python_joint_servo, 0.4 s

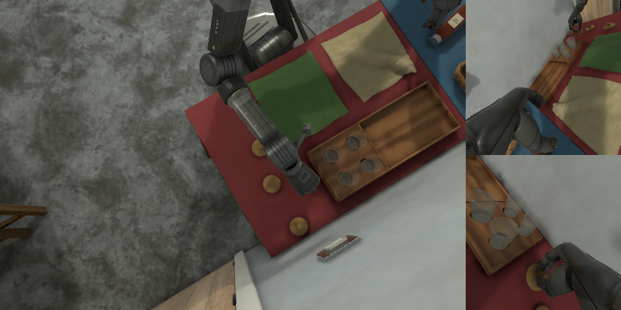R joints 16 30 4 84 39 -68 -18, 504 -404 845, 0 0 -100, 99 17 0, 7, tips 15 35 124, 24 56 125, 6 59 125, -10 40 61, -21 39 56. L joints 22 48 -25 130 52 -79 12, 375 183 977, 0 0 -100, -79 61 0, 68, tips 15 -6 124, 24 -88 125, 6 -88 125, -10 -40 67, -21 -39 60. Torso joints 373. Base. Camera 454 -646 2057, -12 11 -99, 66 75 0
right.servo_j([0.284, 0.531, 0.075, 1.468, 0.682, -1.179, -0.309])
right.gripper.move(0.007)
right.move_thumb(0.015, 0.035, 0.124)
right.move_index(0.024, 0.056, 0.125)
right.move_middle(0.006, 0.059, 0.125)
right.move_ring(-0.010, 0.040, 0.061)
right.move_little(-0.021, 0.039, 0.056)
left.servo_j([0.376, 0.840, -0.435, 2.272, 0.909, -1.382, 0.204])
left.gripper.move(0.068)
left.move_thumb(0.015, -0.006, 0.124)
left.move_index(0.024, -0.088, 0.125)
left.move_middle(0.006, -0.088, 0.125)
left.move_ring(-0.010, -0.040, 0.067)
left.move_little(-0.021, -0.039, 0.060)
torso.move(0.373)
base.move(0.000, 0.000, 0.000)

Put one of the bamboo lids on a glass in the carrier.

right.servo_j([0.455, 0.468, -0.039, 1.554, 0.567, -1.350, -0.134])
right.gripper.move(0.000)
right.move_thumb(0.016, 0.043, 0.122)
right.move_index(0.023, 0.052, 0.123)
right.move_middle(0.006, 0.055, 0.123)
right.move_ring(-0.010, 0.041, 0.057)
right.move_little(-0.021, 0.040, 0.053)
left.move_thumb(0.015, -0.005, 0.124)
left.move_index(0.024, -0.089, 0.125)
left.move_ring(-0.010, -0.040, 0.066)
